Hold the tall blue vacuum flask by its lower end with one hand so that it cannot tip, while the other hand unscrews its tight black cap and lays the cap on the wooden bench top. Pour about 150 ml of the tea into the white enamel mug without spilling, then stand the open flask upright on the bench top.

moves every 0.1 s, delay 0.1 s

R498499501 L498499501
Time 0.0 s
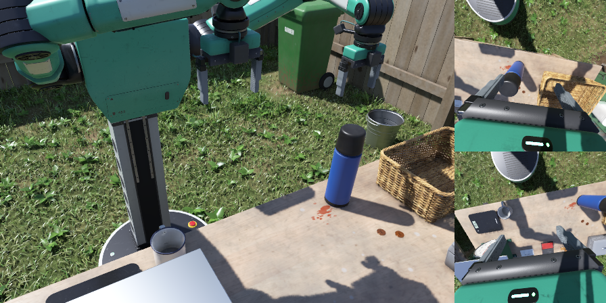C535 R503588425499600500588500547110e412547411 L593612485499600500588500547110e571555575

R498499501500507500500 L497501500499500499500
R498499501500518500500 L496504500497499498500
R498499501500532500500 L493510499494498495500
R498499501500544500500 L490516498491497493500
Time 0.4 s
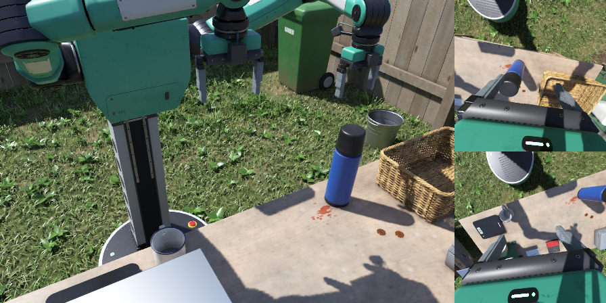C535 R503588425499600501599501513110e412545412 L591615484505600494587499549110e571558578

R498499501500552500500e499486509 L487522497488497491500
R499499501500554500500 L485525497486496489500
R499498501499551500500 L484525497486496489500
R498499501499545500500 L486522497487497491500
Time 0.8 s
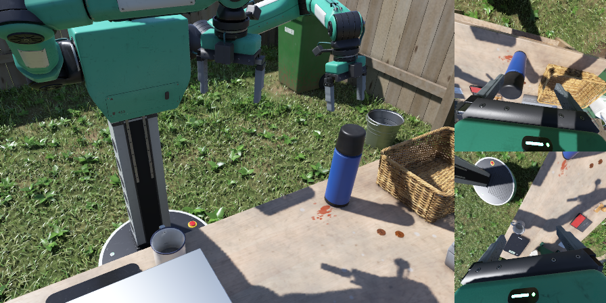C535 R504587425499600500581501441110e411539416 L586626482520595475584496554110e573575588

R498499500500543499500e500488509 L486521496488497492500
R498499500500543499500 L486521495489497491500e501592502
R498500500500545500500 L486522496488496490500e492586499
R498499500500549500500 L486525499487495489500e483577504
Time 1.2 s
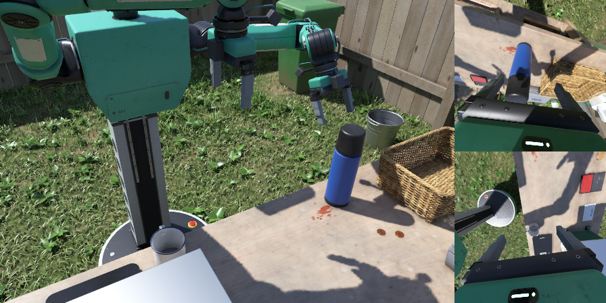C535 R504588425499600501536501407110e410533420 L581634480532587462581495558110e573612590

R498499501500552500500 L485525498486496489500e478565507
R498498501500553500500 L485523497486496488500
R498499501499554500500e503485517 L484524497485496488500
R498499500499554500500 L483525497485496488500
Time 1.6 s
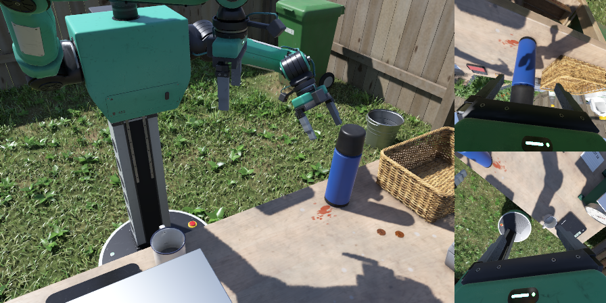C535 R503588425499600500458500409110e410527427 L575646478549570447576496565110e562637594

R498499501500553500500 L484524498485495488500
R498499501500554500500e505487521 L486525496485496489500
R498499501500554500500 L490527495486496489500
R499499501499554500500 L496529493488496490500
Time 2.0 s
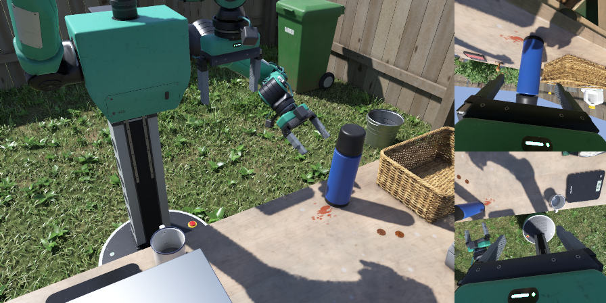C535 R503588425499600501403500477110e411521435 L570659476563546438570499571110e544657600

R499499501500553500500e506492516 L503529491490497491500e462530502
R499499500500546500500e504496509 L505525491493498494500
R498500500500535500500e503499503 L504517494496499496500
R498499500500521500500 L503508497498500498500
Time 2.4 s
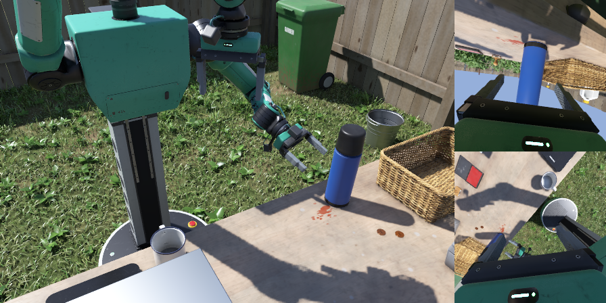C535 R504588425499600501407499537110e412518440 L572669473568535436568500573110e531667599

R498499500500508500500 L501502499
R498499501
hold
hold
hold
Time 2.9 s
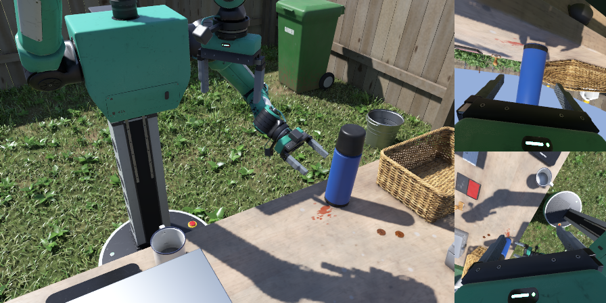C535 R504588425499600501408499540110e412518441 L572669472568535436569500573110e531667600

L498498501
R496498501 L498497501
hold
hold
hold
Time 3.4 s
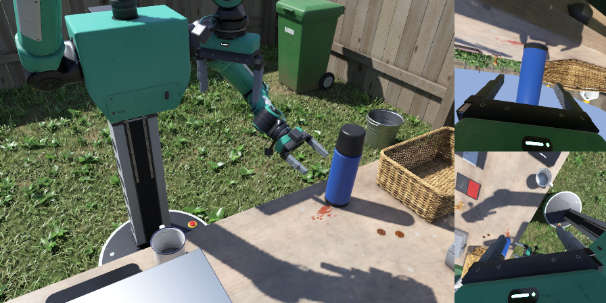C535 R503587425499600501408499540110e412517441 L572668473568535436569500573110e531667600

R499499501500502500500 L503502499
R498499501500504500500 L508505496
R498499501500506500500 L516509490
R498499500500507500500 L523512483499500499500
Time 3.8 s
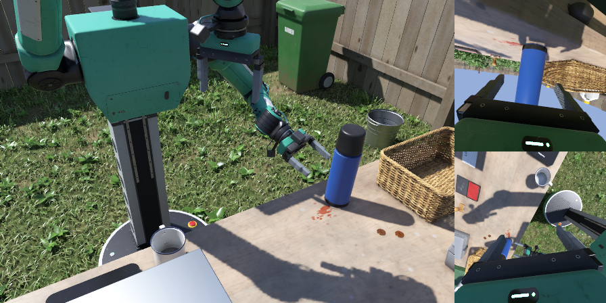C535 R503587425499600501411499546110e412517441 L578672469568534436569500573110e532668597

R499499500500508500500e501502497 L527514478
R499500500500508500500 L527514476
R498500500500508500500e500504495 L524511478
R497499501500507499500 L518508483
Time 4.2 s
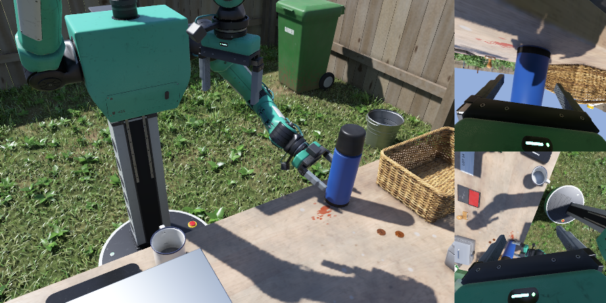C535 R503588425499600501417499556110e412518440 L589678459569534436568500573110e536671587

R497498501500506499500e500503497 L511505490
R498498501499505500500 L505501495
L501499498
hold
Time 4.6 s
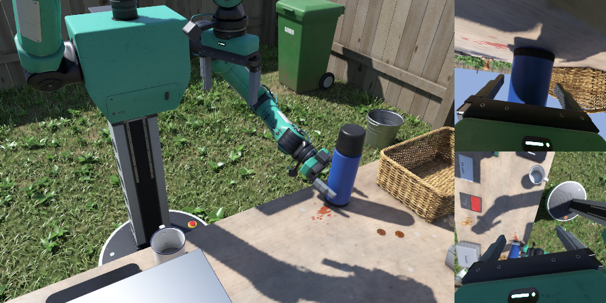C535 R503587425499600500421500561110e412518441 L592679457569533435569500573110e538672584

R498499501
L498499500500500500460
L498499501500500500460
L499499501500500500460
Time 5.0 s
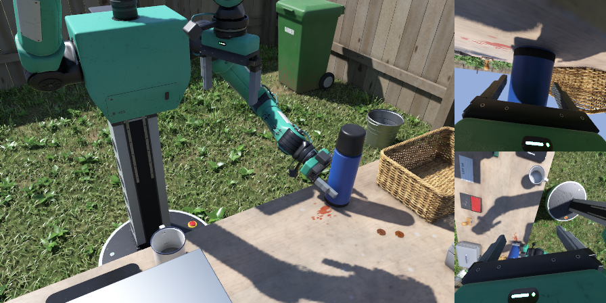C535 R503587425499600500421500561110e412518441 L592679457569534435569500573077e538672584

L499499501500500500460
L499499501500500500490
L499499500500500500490
L499499500500500500490
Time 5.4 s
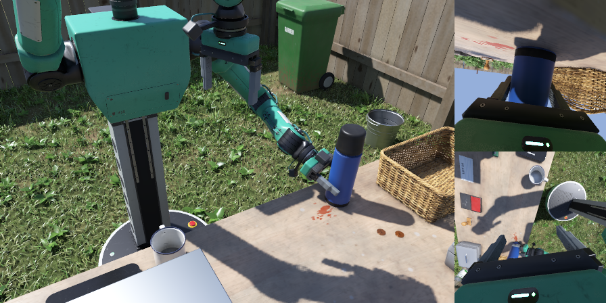C535 R503587425499600500421500561110e412518441 L592679457568534435569500573074e538672584

hold
hold
hold
Re500506490
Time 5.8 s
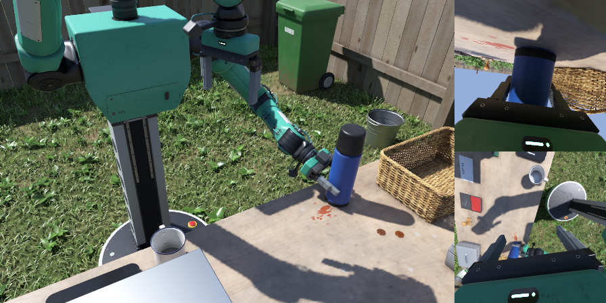C535 R503587425499600500420500561110e412518441 L592679457568534435568500573073e538672584

Re497513477
Re497519470
R498500499e497523469
Re499525470
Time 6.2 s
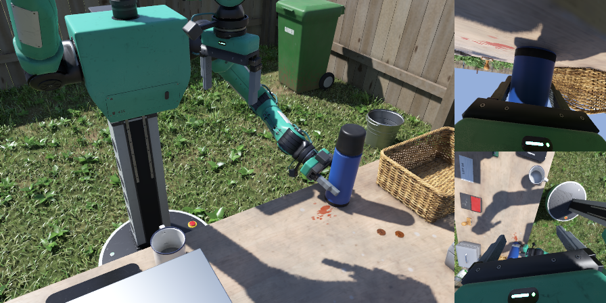C535 R503587425499600500420500561110e410524430 L592679457568534435569500573073e538672584

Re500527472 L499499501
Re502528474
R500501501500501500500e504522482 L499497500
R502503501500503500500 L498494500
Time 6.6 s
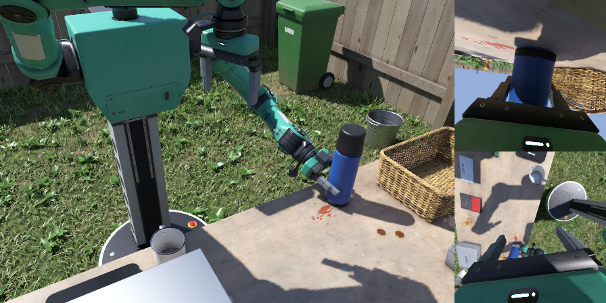C535 R503588425500600500421500561110e410535419 L592679457568534435569500573073e538672584

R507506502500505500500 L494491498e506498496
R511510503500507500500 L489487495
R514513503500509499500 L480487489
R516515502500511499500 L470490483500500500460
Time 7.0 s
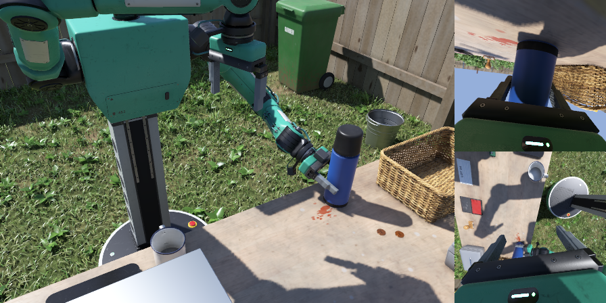C535 R509592426500600500427500569110e415537420 L588675455568534435568500573077e538673582

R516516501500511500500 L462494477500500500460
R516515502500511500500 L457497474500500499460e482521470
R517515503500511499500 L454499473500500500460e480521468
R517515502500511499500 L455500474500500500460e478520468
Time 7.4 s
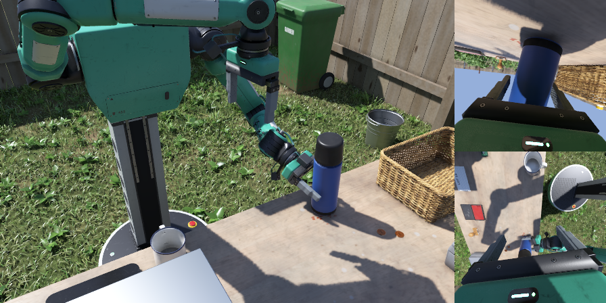C535 R517600426500600500442500581110e423540423 L569674443569534436568500573089e531681569

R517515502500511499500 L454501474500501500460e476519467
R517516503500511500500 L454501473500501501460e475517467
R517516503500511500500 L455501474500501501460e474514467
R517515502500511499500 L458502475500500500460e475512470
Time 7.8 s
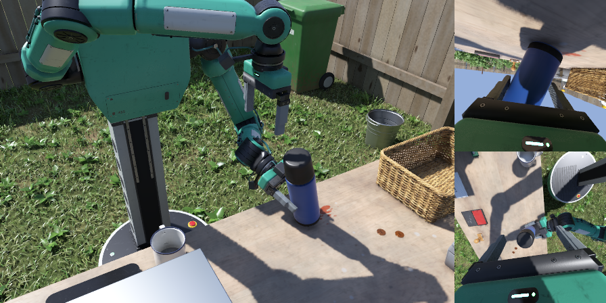C535 R525606427500600500454499589110e431544426 L552674433569534436568499573074e520689555

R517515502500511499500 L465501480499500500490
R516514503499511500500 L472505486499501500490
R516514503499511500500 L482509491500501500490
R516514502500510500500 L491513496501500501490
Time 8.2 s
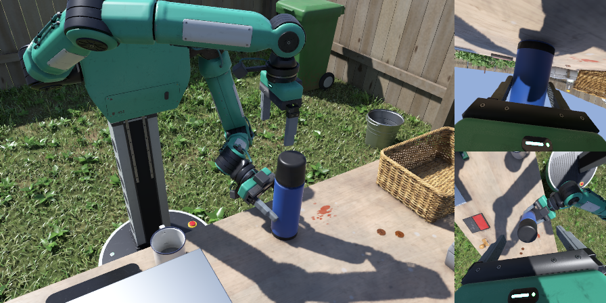C535 R533614428500600500471500596110e439550430 L540675426569532435568500573073e512692548

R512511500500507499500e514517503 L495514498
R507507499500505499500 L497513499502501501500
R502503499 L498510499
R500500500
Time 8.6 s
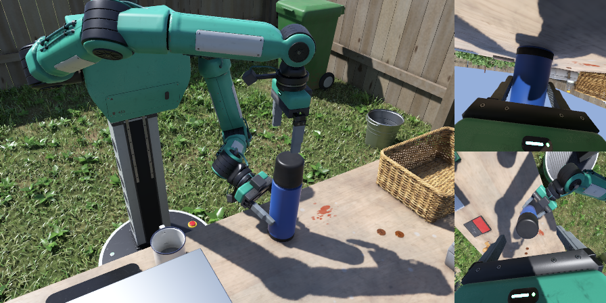C535 R536616428500600500478500597110e443554431 L540677426569532435568501573073e511692548

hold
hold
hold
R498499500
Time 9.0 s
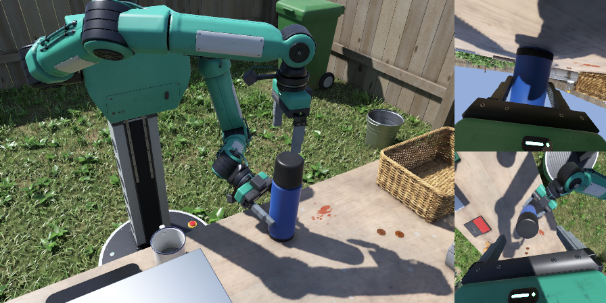C535 R537617428500600500477500597110e443554431 L540677426569532435568501573073e511692548

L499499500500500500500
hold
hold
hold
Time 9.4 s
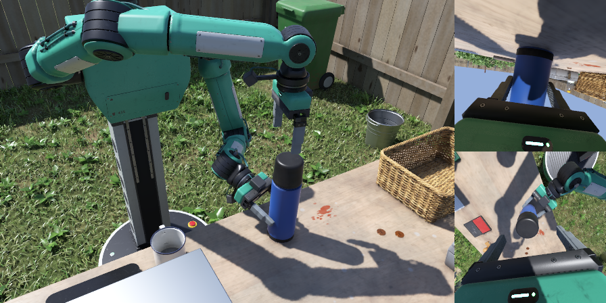C535 R536617428500600500477500597110e443554431 L540677425569532435568501573073e510692548

hold
L500499501500500500517
hold
hold
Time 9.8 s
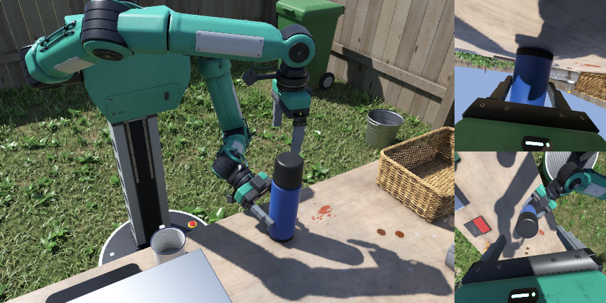C535 R537616428500600500477500597110e443554431 L540677425569532435568501573090e511692548

hold
R498499500 L499501500
L500504499501500501500
L503504497502500501500
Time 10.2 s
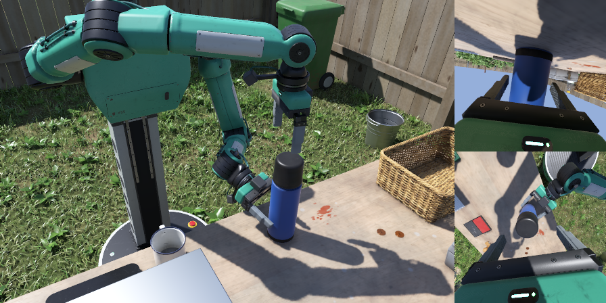C535 R537616428500600500477500597110e443554431 L540678425569533436568501573090e511692548

L506501495
L506499495
L504499496
L502499497
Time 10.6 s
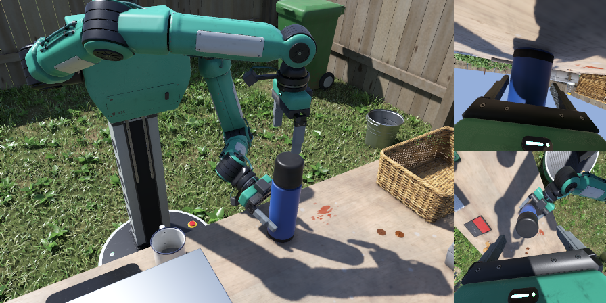C535 R537617428500600500477500597110e443554431 L543679423569534436568500573090e512692546

hold
hold
L498499501500501500460
L498499501500501500460
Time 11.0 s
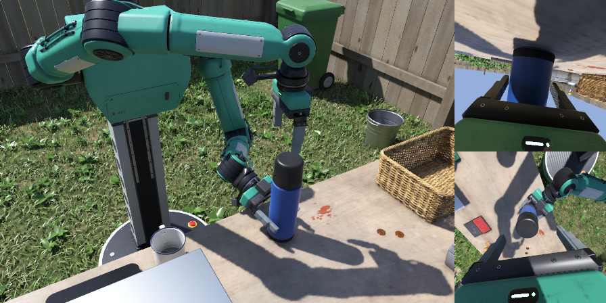C535 R537616428500600500477500597110e443554431 L543679422569534436568500573089e512692546

L499499501500500500460
L499499501500499500490
L499499500500500500490
L499499500500500500490
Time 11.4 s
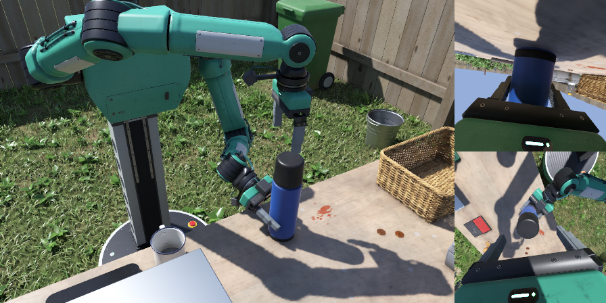C535 R537616428500600500477500597110e443554431 L543679423568534435569500573073e512692546

hold
hold
hold
hold
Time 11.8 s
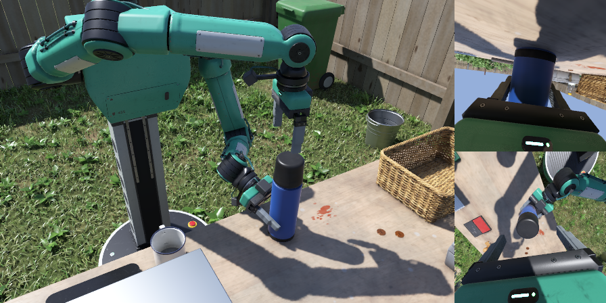C535 R537616428500600500477500597110e443554431 L543679423569534436568500573073e512692546

R500505500
R503512498
R506523497
R508531496500499500500
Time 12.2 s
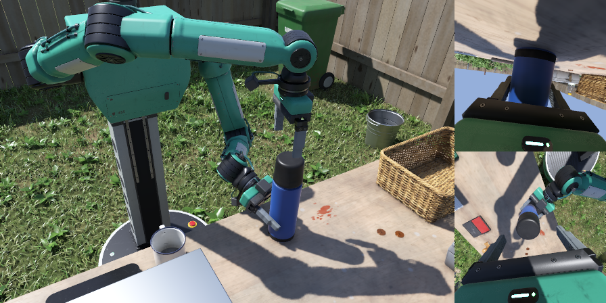C535 R538622427500600500477500597110e445558431 L543679423569534436568500573073e512692546

R506534496
R503531498
R500529500500500500500
R498527500
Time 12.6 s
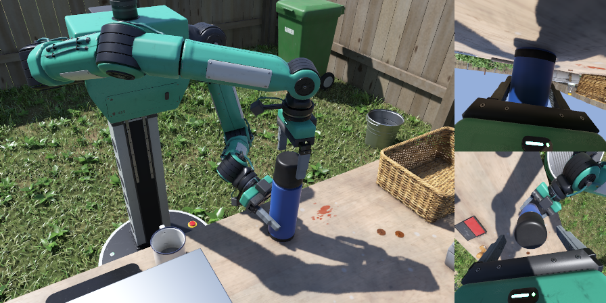C535 R541636426500600500476500597110e448566431 L543679423569534436568500573073e512692546

R498520500
R498512500
R498505500
hold
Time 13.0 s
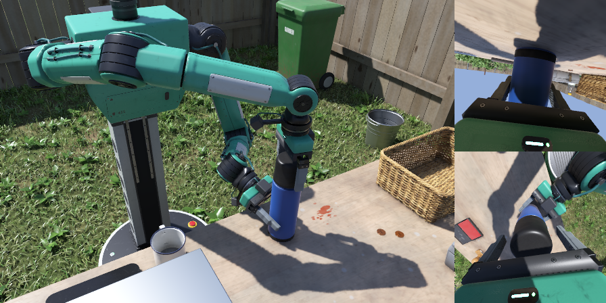C535 R541643426500600500476500597110e449569430 L543679423569534436568500573073e512692546

hold
R498499501500500500460
R499499501500500500460
R499499501500500500460
R498499500500500500460
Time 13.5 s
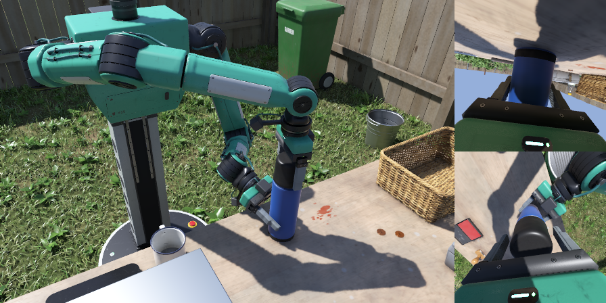C535 R541643426500600500476499597075e449569430 L543679423569534436568500573073e512692546

R498499500500500500490
R498499500500500500490
R498499500500500500490
hold
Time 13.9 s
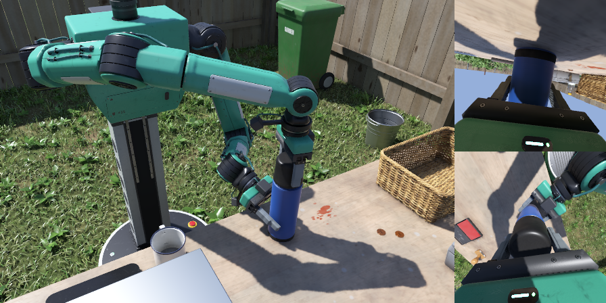C535 R541643426500600501476499597073e449569430 L543679422569534436568500573073e512692546

hold
hold
hold
R498499500499491500500 L499499501500501500500
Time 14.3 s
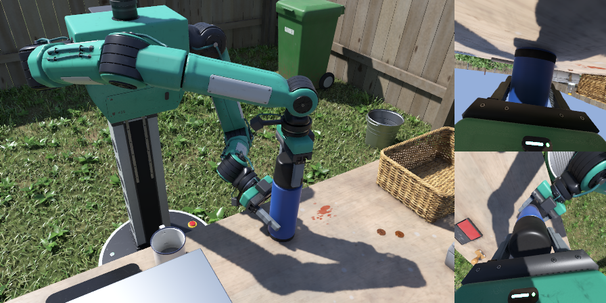C535 R541643426500600501476499597073e449569430 L543679422569534436568500573073e512692546

R498499500499481500500 L499500501500502500500
R498499500500468500500 L498500500500504500500
R498499500500458500500 L498500500500505500500
R498499500499451500500 L498500500500506500500
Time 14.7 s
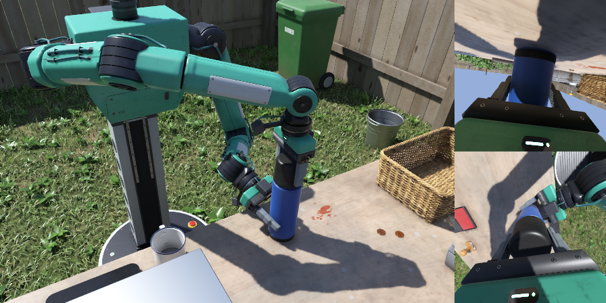C535 R541643426500600501445499584073e448571429 L543679422567534434571500571073e514691547

R498499500499448500500 L497500501500507500500
R498499500500447500500 L497500501500507500500
R498499499500447500500 L497500501501506500500
R498499499500447500500 L497500501501506500500
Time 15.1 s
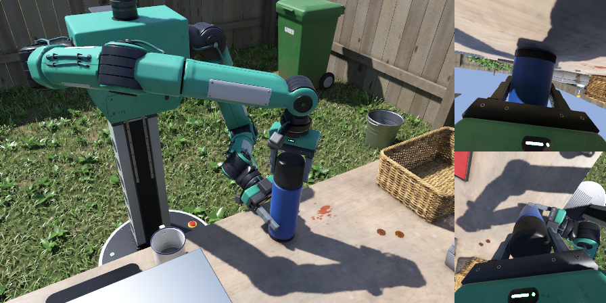C535 R541643426500600501401500512073e448574427 L543679422560534427577500563073e519690551

R498499500499448500500 L497500501500506500500
R498499500499448500500 L497500501500506500500
R498499500499448500500 L497500501500506500500
R498499499500448500500 L497500501501506500500
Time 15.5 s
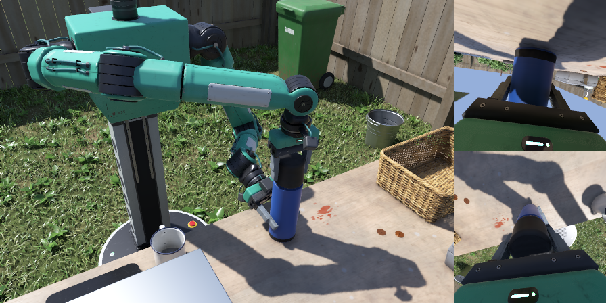C535 R541642426500600501415500447073e447577425 L543679422554534423582500558073e523688553

R498499499499448500500 L497500501501506500500
R498499500499447500500 L497500501500506500500e517492507
R499499500499447500500 L496500501500507500500
R499499500499448500500 L497500501501507500500
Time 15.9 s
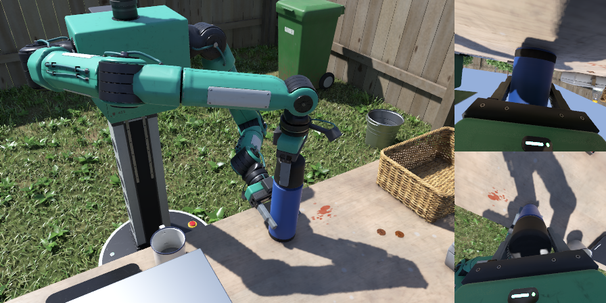C535 R541642426500600501487501401073e447579425 L543679421547533418587500549073e529685556

R498499500499448500500 L497500501501506500500
R498499500499447500500 L496500501501506500500
R498499500500448500500 L496500501501506500500
R499498500500448500500 L497500501501506500500
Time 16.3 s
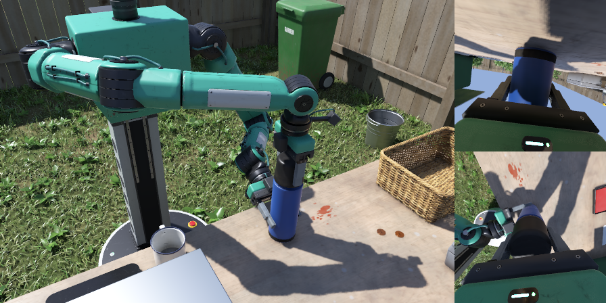C535 R541642426500600501560501420073e447581424 L542679421539533414591500542073e534682559

R499498500499448500500 L497500501501506500500
R498498500499448500500 L497500501501506500500
R498497500500448500500 L497500501501506500500
R498497500500447500500e501502502 L497500501501507500500
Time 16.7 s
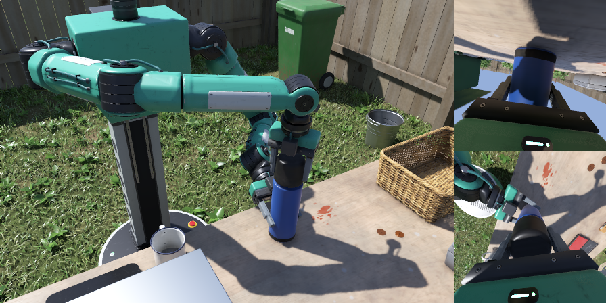C535 R541642426500600500597500476073e447583424 L542679421533533412594500535073e539678561

R498497501499448500500 L497500501500506500500
R498497501499448500500 L497500501500506500500
R498496500500448500500 L497500501501506500500
R498496500500448500500 L498499501501506500500
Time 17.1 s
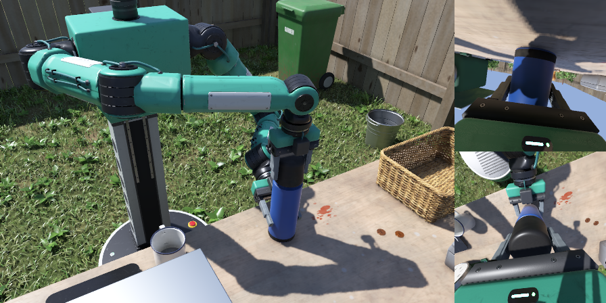C535 R541642426500600501580500560073e447584423 L541679421524534409597500525073e545674562

R498496500500450500500 L498499501500506500500
R498495501499457500500 L498500501500505500500
R497495501499467500500 L498500501500503500500
R497495500499481500500 L498500501500502500500
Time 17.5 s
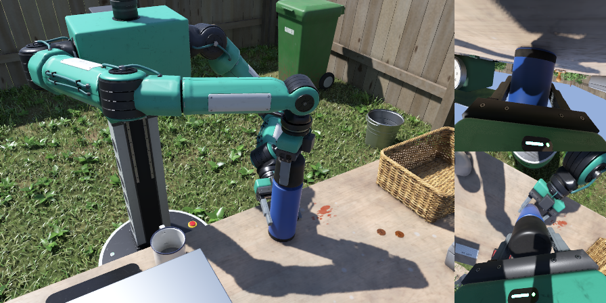C535 R541641426500600501534499594073e447584423 L541679421518534408598500519073e549670564

R498498500500493500500
hold
hold
R498495501
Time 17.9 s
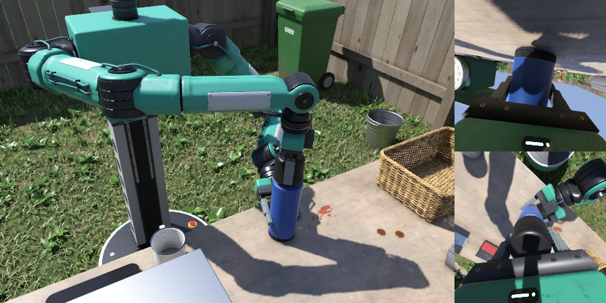C535 R541641426500600501523499597073e447584423 L541679421517534407598500518073e549670564

R498488501
R498477500
R497469500
R496465497500501500500
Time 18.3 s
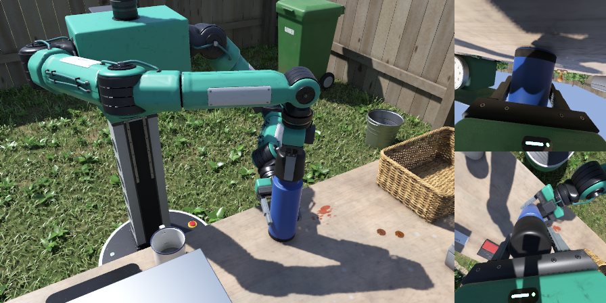C535 R541634426500600500524500597073e447580424 L541679421517533407598500518073e549670564

R493467492500502500500
R487476481500505500500
R481485469500508500500
R476492459500510500500
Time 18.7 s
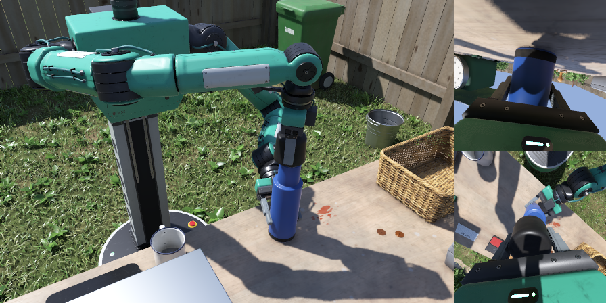C535 R536622418500600500530500595073e443575421 L541679421517533407598501518073e549670564

R472497454500512500500
R471500453500512500500
R472500453500512500500
R473502455500512500500
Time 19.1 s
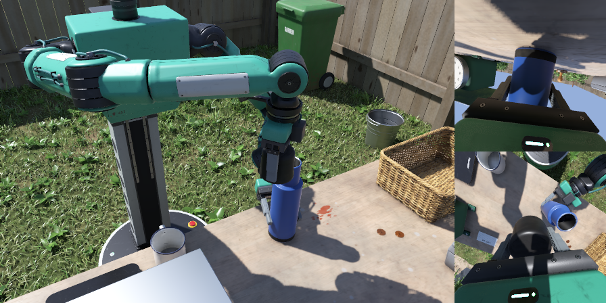C535 R525622398500600501547499588073e433575412 L541679421517533407598500518073e550670564

R474506457499513500500
R480518466499513500500
R485531476500514500500
R490543486500514500500e496520493
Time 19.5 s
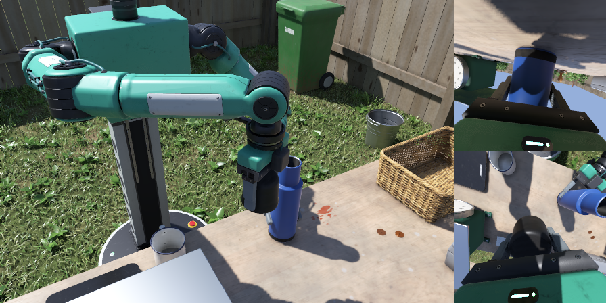C535 R518627383500600500561500579073e427580407 L541679421517533407598500518073e550670564

R493550492499514500500
R496554496500511500500
R497554498500508500500
R497554499
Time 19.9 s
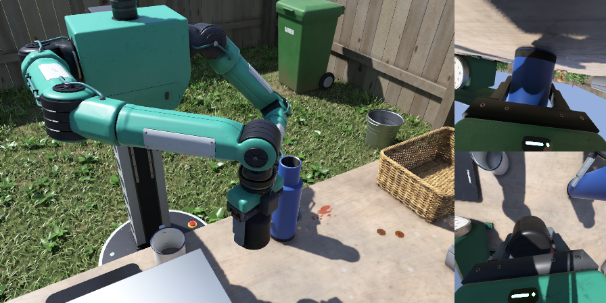C535 R516650380499600500575500566073e426590405 L541679421517533407598500518073e549669564

R498553500
R498554501
R498554501
R498549501
